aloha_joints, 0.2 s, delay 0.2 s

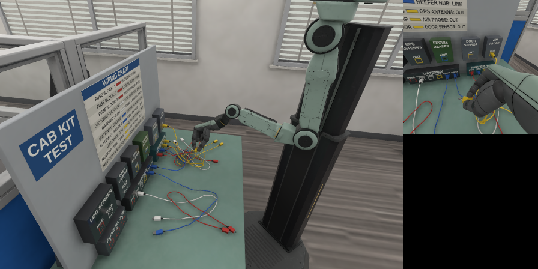R joints 58 -13 116 19 -63 22, 399 -301 169, 48 23 -85, 34 -94 -7, 2, tips 21 40 149, 22 68 150, 8 54 75, -13 52 67. Torso joints 832. Base. Camera 889 467 816, -47 -70 -53, -84 54 4
[1.012, -0.225, 2.023, 0.336, -1.098, 0.378, 0.01, 0.021, 0.040, 0.149, 0.022, 0.068, 0.150, 0.008, 0.054, 0.075, -0.013, 0.052, 0.067, 0.832, 0.000, 0.000, 0.000]

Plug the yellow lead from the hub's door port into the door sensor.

[0.874, -0.205, 2.022, -0.010, -1.032, 0.854, 0.00, 0.027, 0.078, 0.132, 0.029, 0.030, 0.131, 0.008, 0.054, 0.075, -0.013, 0.052, 0.067, 0.832, 0.000, 0.000, 0.000]
